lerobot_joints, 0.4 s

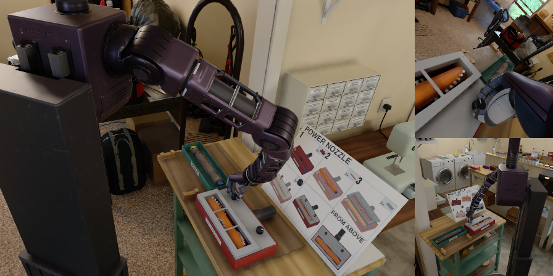R joints 28 62 -87 73 -25 22 64, 323 -314 73, 0 0 -100, 51 86 0, 16, tips 13 24 104, 20 54 105, 4 52 105, -8 36 47, -18 35 43. Torso joints 934. Base. Camera -481 -496 854, 78 29 -56, 37 -93 4
{"j1.pos": 27.7, "j2.pos": 62.4, "j3.pos": -86.6, "j4.pos": 73.3, "j5.pos": -24.6, "j6.pos": 22.2, "j7.pos": 63.5, "grip.pos": 19, "thumb_x.pos": 13.2, "thumb_y.pos": 24.5, "thumb_z.pos": 104.2, "index_x.pos": 20.3, "index_y.pos": 53.5, "index_z.pos": 105.4, "middle_x.pos": 4.0, "middle_y.pos": 51.9, "middle_z.pos": 105.1, "ring_x.pos": -8.4, "ring_y.pos": 35.6, "ring_z.pos": 47.1, "little_x.pos": -18.1, "little_y.pos": 34.7, "little_z.pos": 43.2, "t1.pos": 933.6, "forward.pos": 0.0, "left.pos": 0.0, "turn_left.pos": 0.0}

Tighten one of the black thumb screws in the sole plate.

{"j1.pos": -6.7, "j2.pos": 58.4, "j3.pos": -47.0, "j4.pos": 91.7, "j5.pos": -10.3, "j6.pos": -21.6, "j7.pos": 74.6, "grip.pos": 2, "thumb_x.pos": 15.3, "thumb_y.pos": 35.9, "thumb_z.pos": 101.3, "index_x.pos": 18.5, "index_y.pos": 47.1, "index_z.pos": 103.2, "middle_x.pos": 4.5, "middle_y.pos": 46.6, "middle_z.pos": 103.1, "ring_x.pos": -8.8, "ring_y.pos": 35.1, "ring_z.pos": 47.3, "little_x.pos": -17.5, "little_y.pos": 34.0, "little_z.pos": 43.0, "t1.pos": 934.2, "forward.pos": 0.1, "left.pos": 0.0, "turn_left.pos": 0.0}
